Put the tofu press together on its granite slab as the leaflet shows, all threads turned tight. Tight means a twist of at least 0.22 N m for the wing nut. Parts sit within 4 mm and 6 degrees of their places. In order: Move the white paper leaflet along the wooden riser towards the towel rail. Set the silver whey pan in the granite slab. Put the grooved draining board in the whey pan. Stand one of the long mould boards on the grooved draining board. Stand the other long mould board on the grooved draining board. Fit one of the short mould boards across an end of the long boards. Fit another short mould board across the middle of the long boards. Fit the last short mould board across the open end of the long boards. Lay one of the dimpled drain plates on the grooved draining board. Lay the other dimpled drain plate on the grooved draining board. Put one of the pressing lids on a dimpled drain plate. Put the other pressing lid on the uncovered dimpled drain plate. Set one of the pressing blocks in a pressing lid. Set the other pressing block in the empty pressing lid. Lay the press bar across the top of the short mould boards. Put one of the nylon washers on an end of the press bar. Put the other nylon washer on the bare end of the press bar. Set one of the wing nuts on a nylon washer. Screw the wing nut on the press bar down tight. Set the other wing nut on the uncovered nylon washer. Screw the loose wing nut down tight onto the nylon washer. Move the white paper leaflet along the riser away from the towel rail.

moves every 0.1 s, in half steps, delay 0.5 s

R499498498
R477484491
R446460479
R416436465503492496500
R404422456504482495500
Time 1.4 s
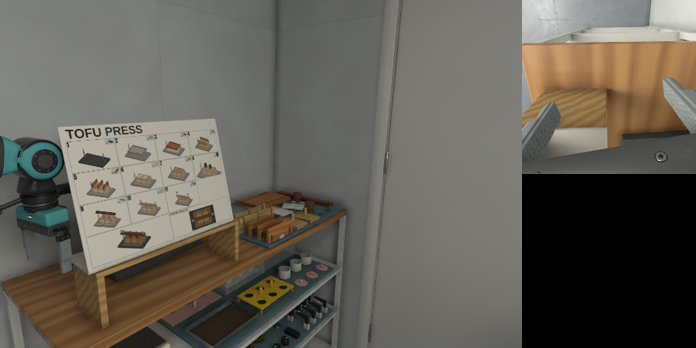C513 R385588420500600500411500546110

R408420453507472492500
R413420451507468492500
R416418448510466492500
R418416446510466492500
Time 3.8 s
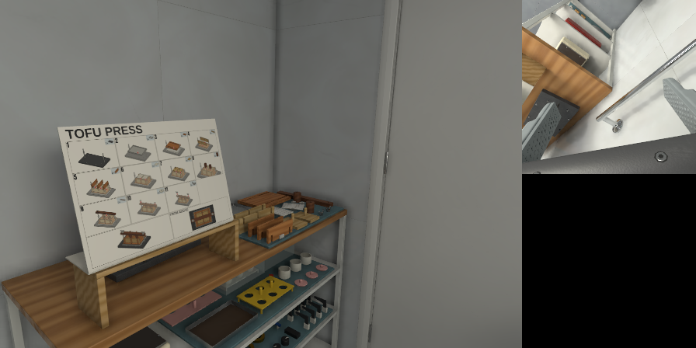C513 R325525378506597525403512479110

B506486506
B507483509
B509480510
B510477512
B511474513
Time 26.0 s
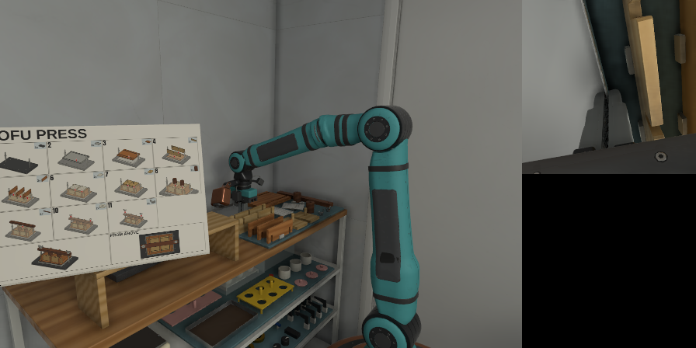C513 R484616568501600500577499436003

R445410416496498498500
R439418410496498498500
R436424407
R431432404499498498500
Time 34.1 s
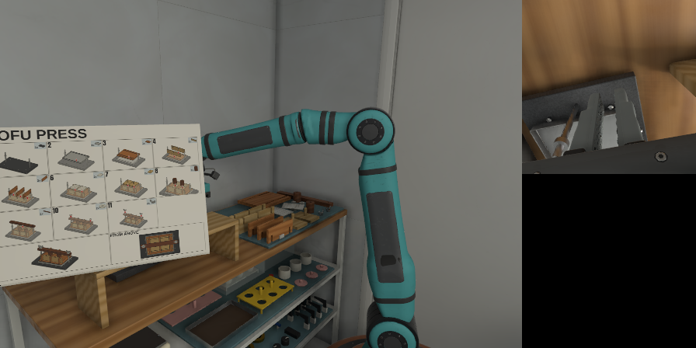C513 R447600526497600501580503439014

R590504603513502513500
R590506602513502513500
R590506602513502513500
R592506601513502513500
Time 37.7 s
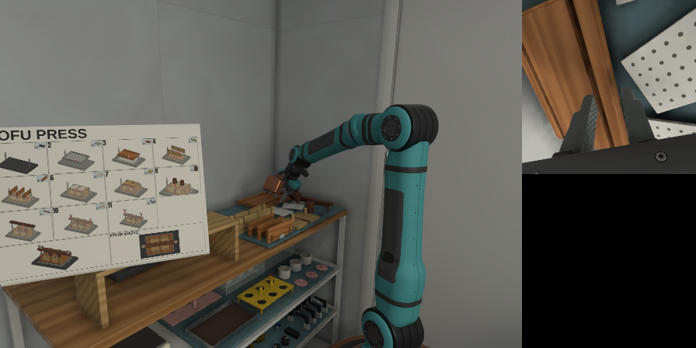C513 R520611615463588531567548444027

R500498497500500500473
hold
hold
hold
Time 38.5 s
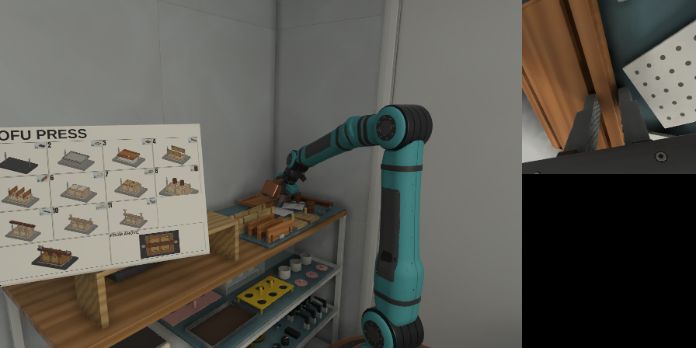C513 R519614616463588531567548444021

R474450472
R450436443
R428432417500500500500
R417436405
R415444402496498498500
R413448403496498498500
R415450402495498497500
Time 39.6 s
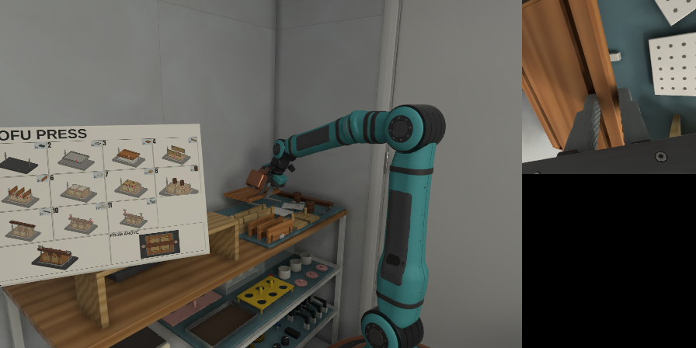C513 R503600599465589530568546443021

R415458399495498497500
R415458399495498497500
R414458397496498498500
R414458397496498498500
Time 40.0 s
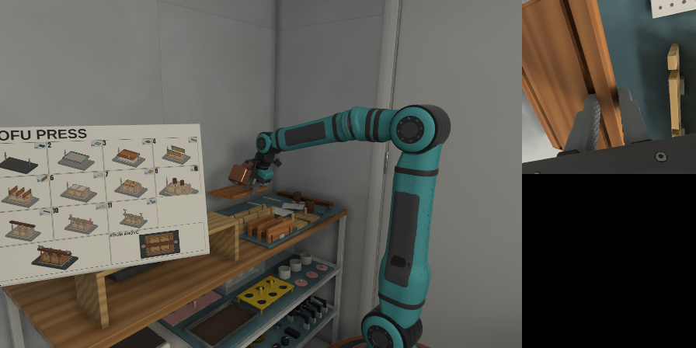C513 R487591580468591528570542443021

R414460397496498498500
R415462397495498497500
R415464397496496495500
R415466396496498495500
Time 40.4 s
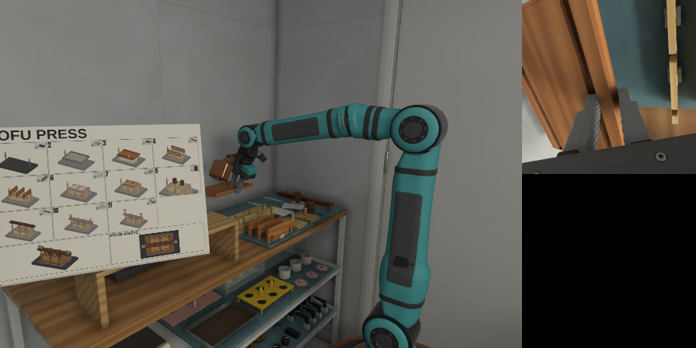C513 R472584563471592524572538442021

R417466395496498495500
R416470393495498497500
R416474393
R416478393496498498500
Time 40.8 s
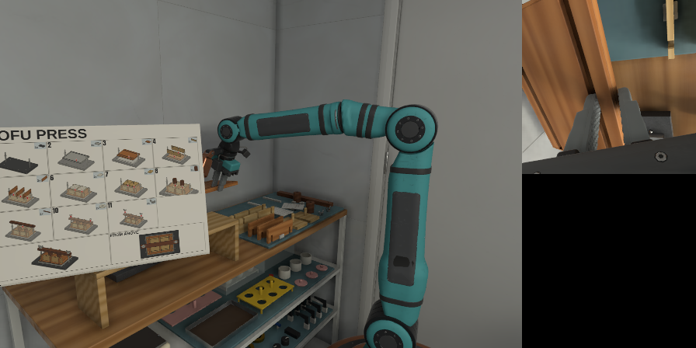C513 R458578546473594522574535442021

R418482391495498496500
R420488390495498496500
R420496390495498496500
R426512390496498495500
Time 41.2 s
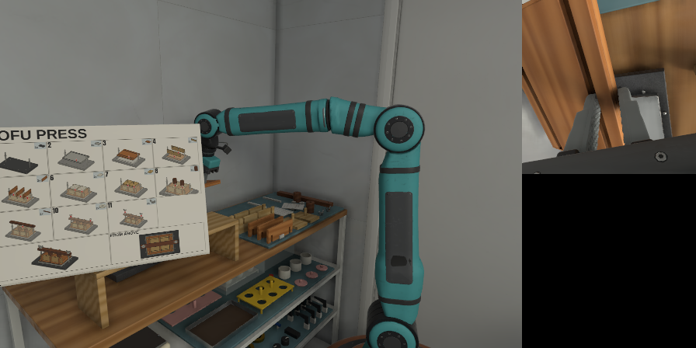C513 R443574528476595520575531442021

R431530394
R451562409496498495500
R473590431496498498500
R498612461495498496500
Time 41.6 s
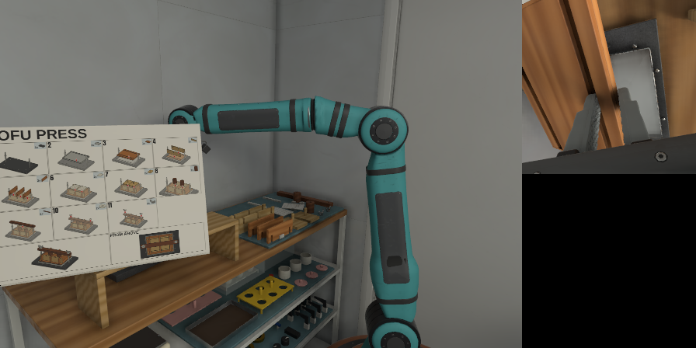C513 R429572509479596517577527442021

R515614486496498498500
R517580500
R512540503
R506506501500500500500
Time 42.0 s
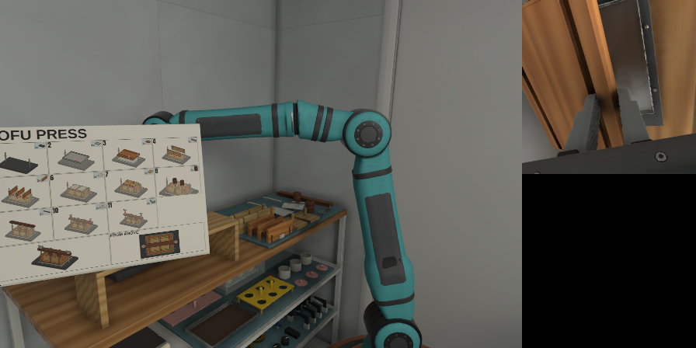C513 R419581493482597515578523442021

hold
hold
hold
R503500500
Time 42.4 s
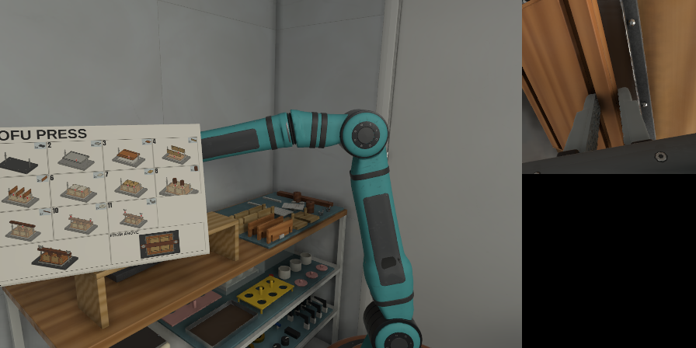C513 R421597491483598513579521442021

R504504499
R506508501
R506510501
R506510501
R503510500
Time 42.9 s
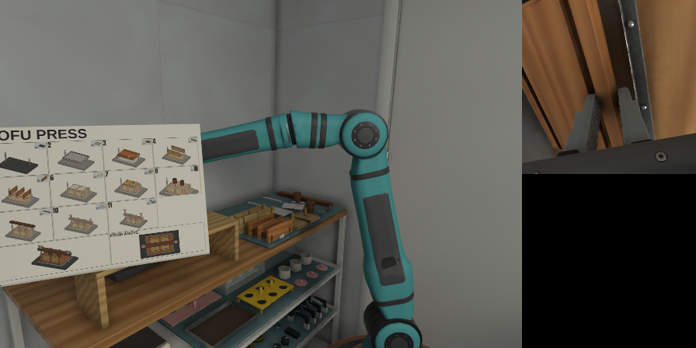C513 R421597491484598513579521442021

R503510500
R502510499
R503508500500500500500
R504508499499500498500
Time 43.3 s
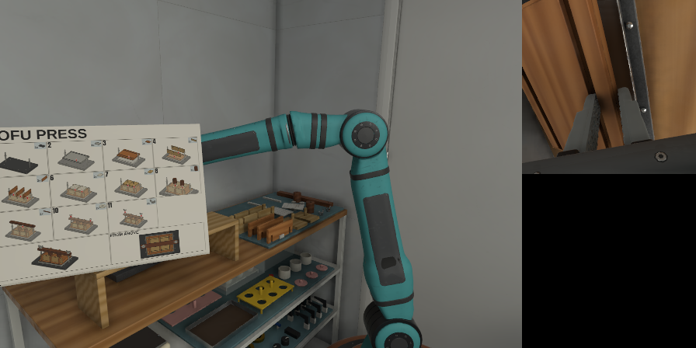C513 R421599491484598513579521442021

R504508499498500497500
R506510498495500494500
R505512496493500490500
R496496505501500502500
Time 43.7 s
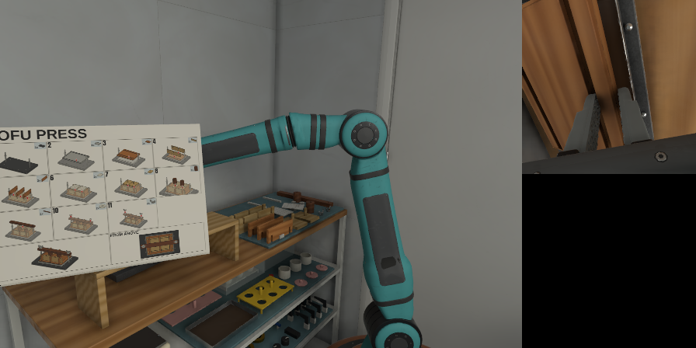C513 R421602491484598513579521442021

hold
R504484499
hold
hold
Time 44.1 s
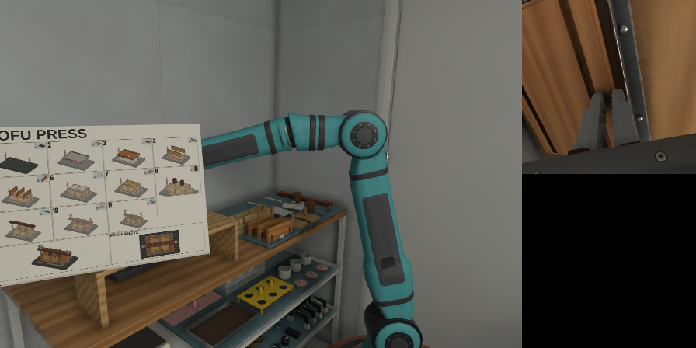C513 R422603490487599510580517442000

hold
R521474532498500497500
R540456562496502495500
R563450593495504494500
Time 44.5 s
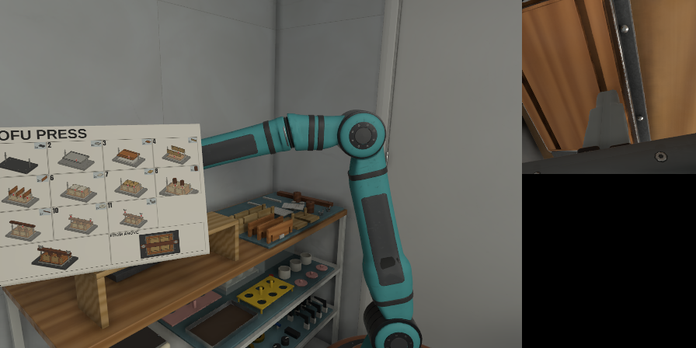C513 R422603491486598511579518442000

R575462599495504494500
R582480601495504494500
R589492598495502494500
R593500595495502494500
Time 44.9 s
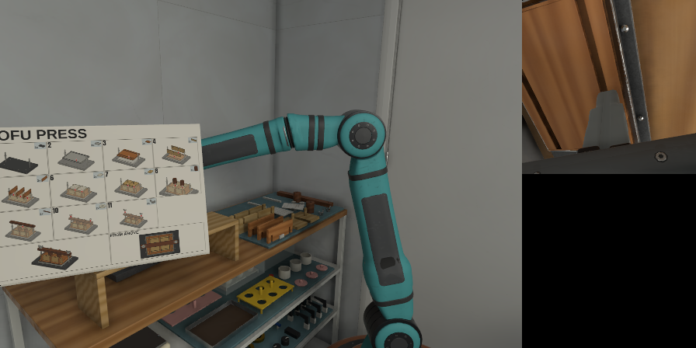C513 R423602493487598511580517442000

R596504593497502492522
R596506590497504492500
R598508588495504491500
R599508588494504492500
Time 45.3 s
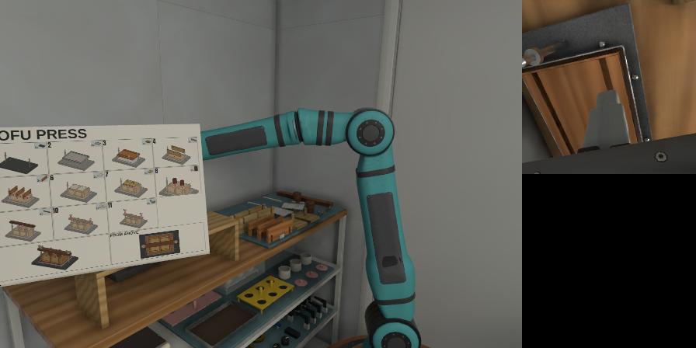C513 R435596510490599508579513440000

R599510587495504494500
R601508588495504494500
R601508588497504493500
R600506588497502493500
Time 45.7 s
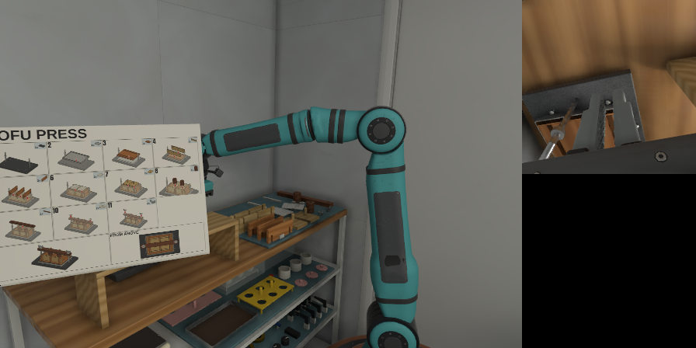C513 R451597526494600505578508439022

R600504586498502494500
R600504586
R593504581
R567504559
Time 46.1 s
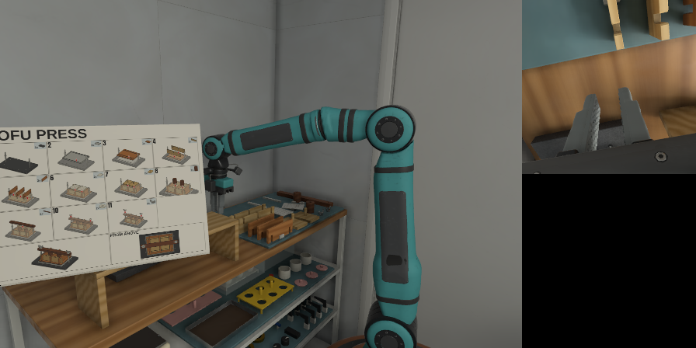C513 R467599540498600501577503437022

hold
hold
hold
hold
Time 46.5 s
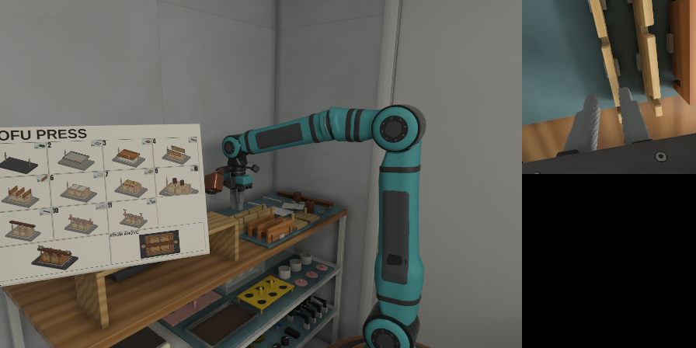C513 R484600555500600499577499436022

R502520499
R502542499
R502556499
R502548499
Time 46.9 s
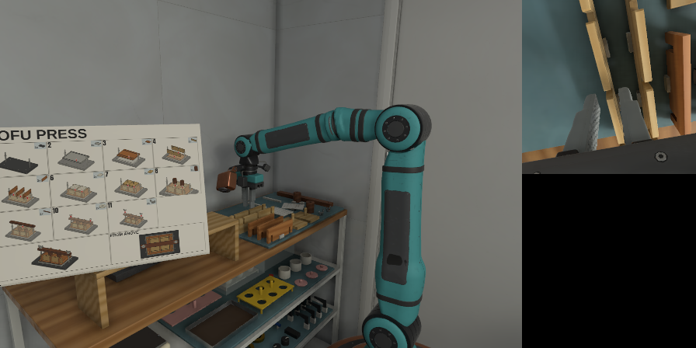C513 R490601561501600500577499436022

R502532499
R503520500
hold
R500504500
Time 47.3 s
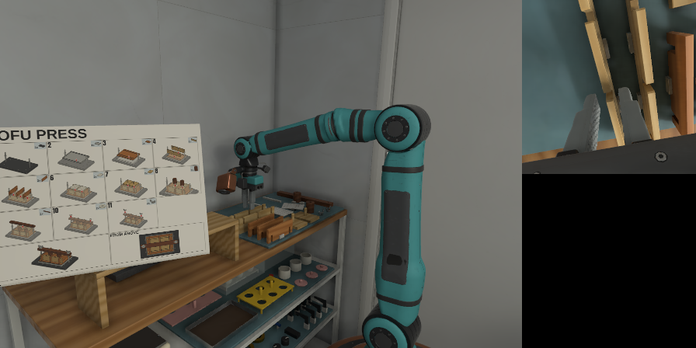C513 R490605561501600500577499436022

hold
R502498499500500500478
hold
hold
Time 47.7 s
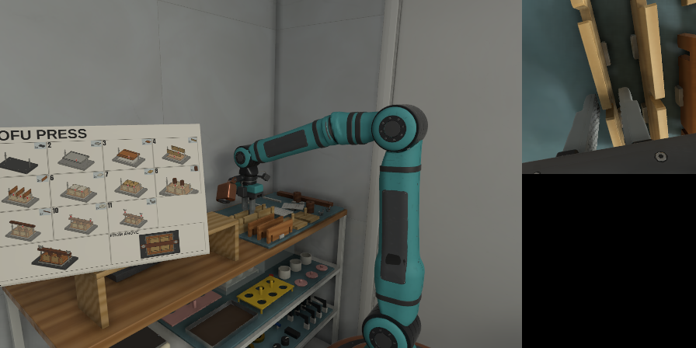C513 R490611561501600500577499436022

hold
hold
hold
hold
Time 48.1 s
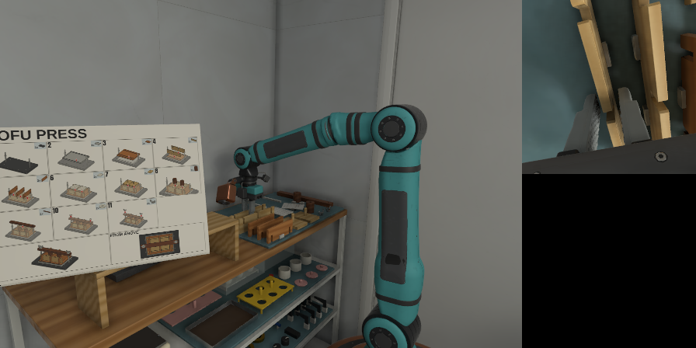C513 R490611561501600500577499436008

hold
hold
R503498500
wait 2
R502474499
R496452495
R470444473
R439454447497500497500
R413468424496498495500
R404478414495498494500
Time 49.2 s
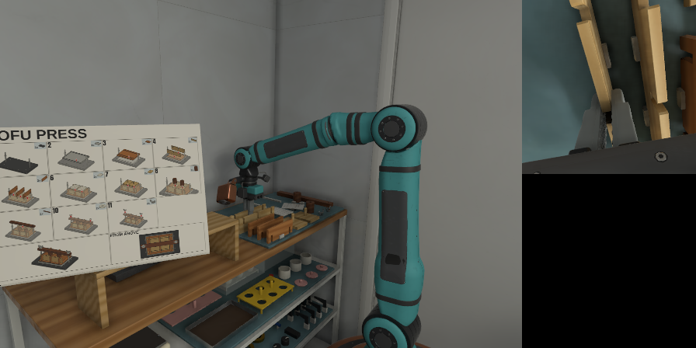C513 R490611561501600500577499436008

R402482412493496495500
R404486411492496494500
R405488410492496494500
R405490409492498494500
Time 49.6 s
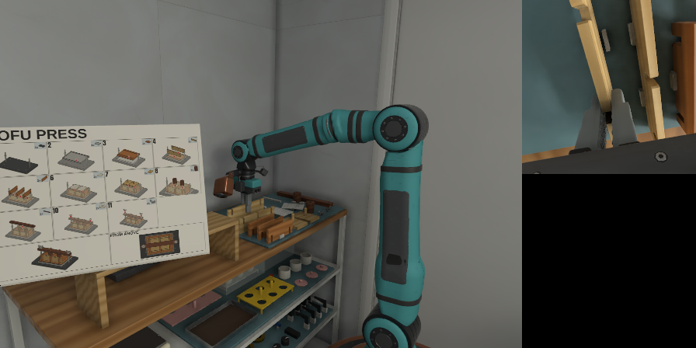C513 R484603556502600500577498436008

R406492409492498493500
R408494407492498493500
R408498407492496493500
R410498406493496495500
